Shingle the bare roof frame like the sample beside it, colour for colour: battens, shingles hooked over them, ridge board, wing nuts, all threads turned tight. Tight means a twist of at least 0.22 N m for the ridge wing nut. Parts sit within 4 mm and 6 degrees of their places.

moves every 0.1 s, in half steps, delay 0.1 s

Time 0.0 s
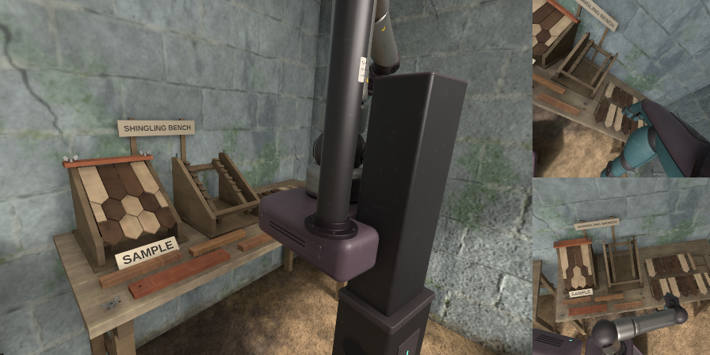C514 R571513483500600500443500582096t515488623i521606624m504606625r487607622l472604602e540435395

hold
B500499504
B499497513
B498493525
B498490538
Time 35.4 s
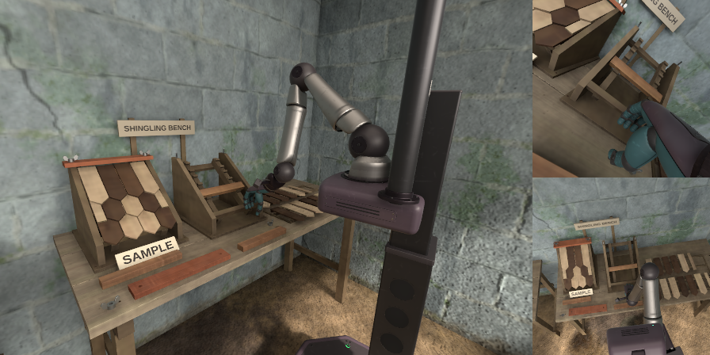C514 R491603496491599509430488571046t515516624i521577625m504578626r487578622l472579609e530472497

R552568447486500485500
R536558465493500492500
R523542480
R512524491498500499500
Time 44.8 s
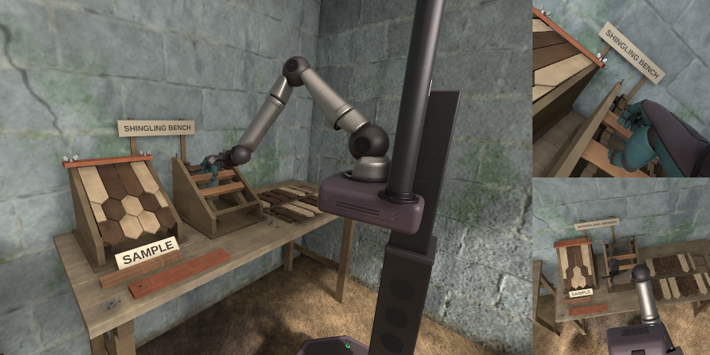C514 R437572517466587535438451561046t515516624i521577625m504577625r487578622l472579609e523467484

R461536379484502485500
R458536382484502485500e455524457
R458540382485500484500e454532461
R459542385485500484500
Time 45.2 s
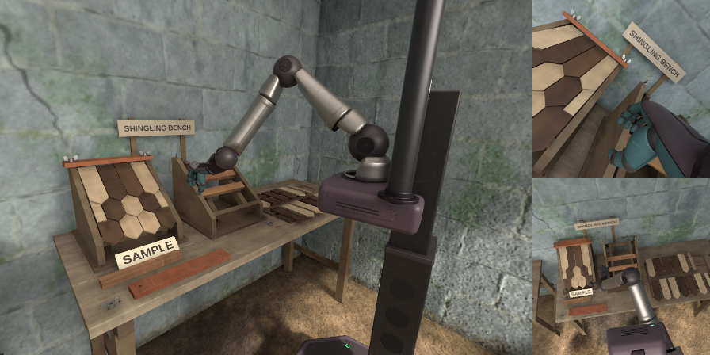C514 R429579494474593526434464566046t515516624i521577625m504577625r487578622l472579609e515469475

R459544385484500485500
R458546386485500486500
R459548387485500486500
R458550389485500486500
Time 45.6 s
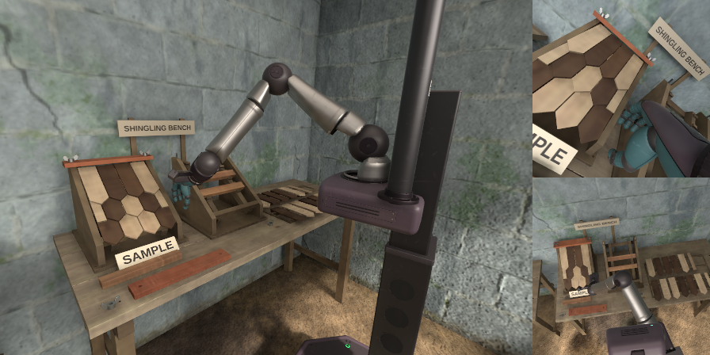C514 R422587473484597516431477569046t515516624i521577625m504577625r487578622l472579609e506477468

R458554389484500485500
R458558392484500485500
R459562395485500486500
R461566399488500489500
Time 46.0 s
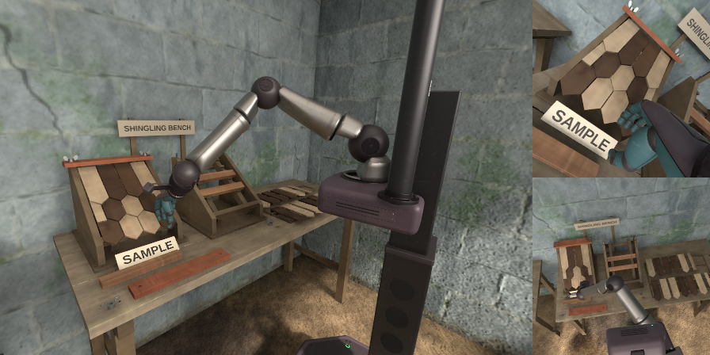C514 R414597452493600507430490571046t515516624i521577625m504577625r487578622l472579609e498489461

R465572407492500491500
R470574420494500495500
R481564446497500498500
R490546470
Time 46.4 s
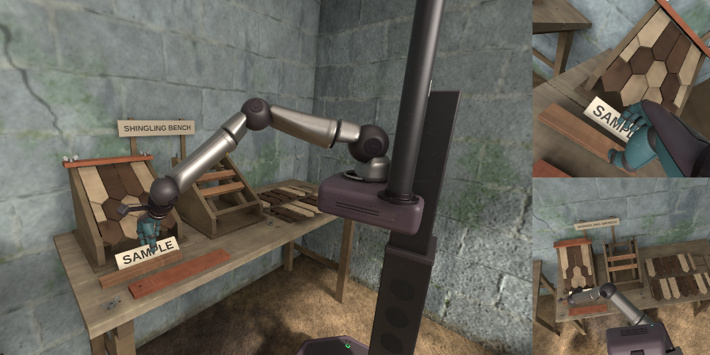C514 R407610435500600501430499571046t515516624i521577625m504577625r487578622l472579609e491506451

R498524489
hold
hold
hold
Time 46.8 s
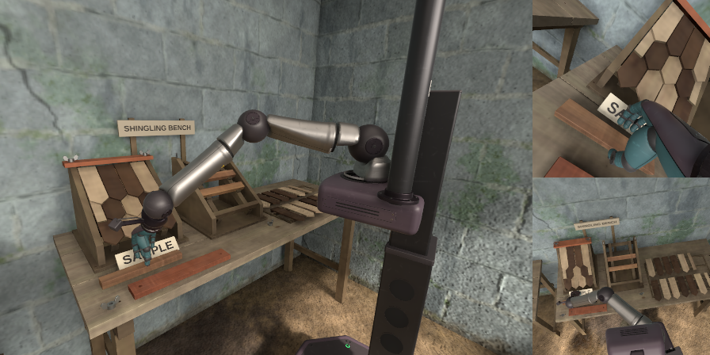C514 R405617431500600500430500571046t515516624i521577625m504577625r487578622l472579609e490512448

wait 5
R504502501
R504510501
R504520501
R502528501
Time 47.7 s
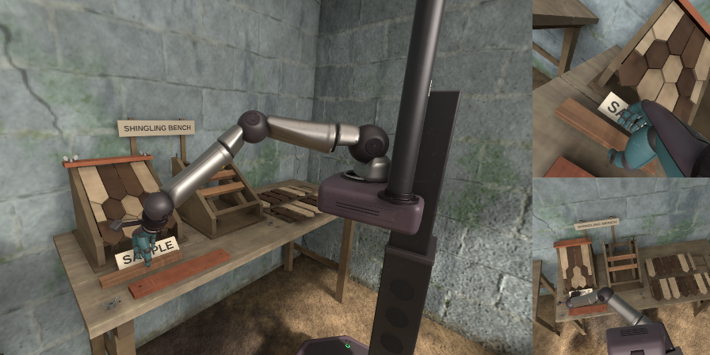C514 R406618431500600500430500571046t515516624i521577625m504577625r487578622l472579609e490513448

R502526501
R502518501
R502508501
hold
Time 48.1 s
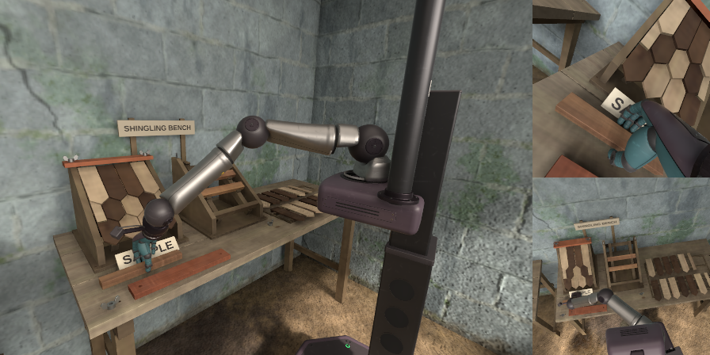C514 R405623431500600500430500571046t515516624i521577625m504577625r487578622l472579609e489517447

hold
Rt500506500i500494500m500494500r500494500l500495500
R503500500t500512500i500488500m500488500r500488500l500489500
Ri500488500m500488500r500488500l500489500
Rt500503500i500499500m500500499r500495500l500495500
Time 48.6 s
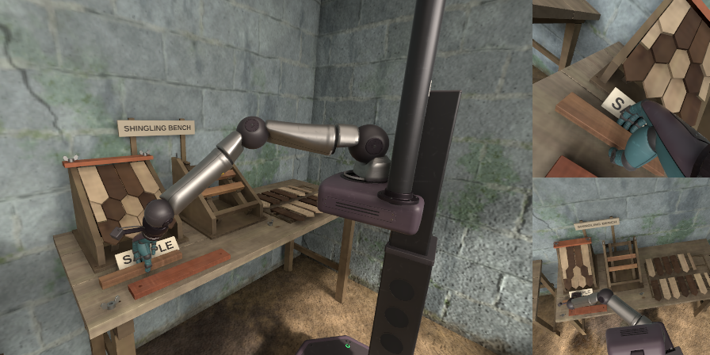C514 R405623431500600500430500571036t515521624i521572625m504572625r487573622l472575610e489517447

Rt501516496i499495498m500500498r501497499
Rt503530490i499489496m500497497r501499499
Rt503534487i499484495m500493498r501496499
Rt503531488m500492498r500494498
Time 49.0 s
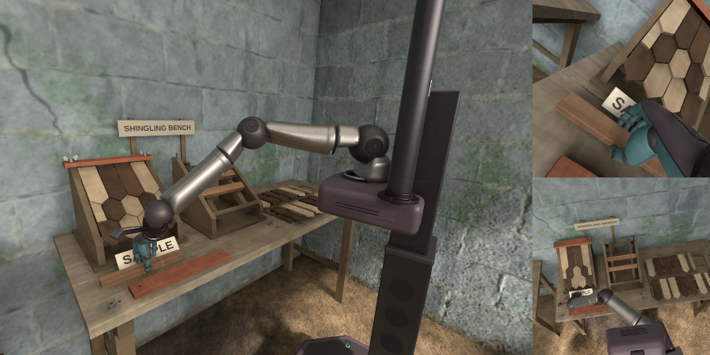C514 R405623431500600500429500571031t515524624i521570625m504571624r487570622l472569610e489517447

R503500502t503532488i499480494m501489497l500498500
Rt502531488
R504498501
hold
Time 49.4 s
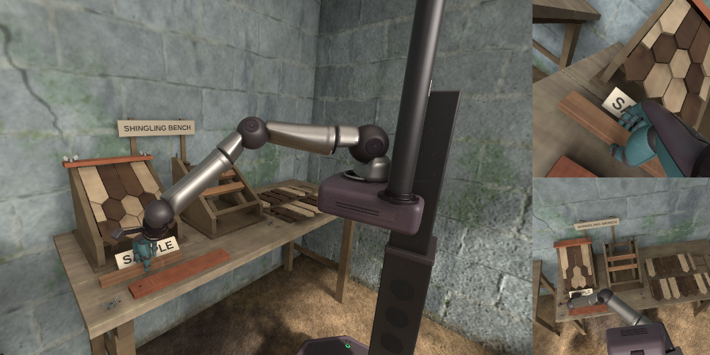C514 R405623431500600500429500571030t516525624i520570625m504570624r487570622l472568610e489517447

hold
hold
R502484501
R502468501
R502438507
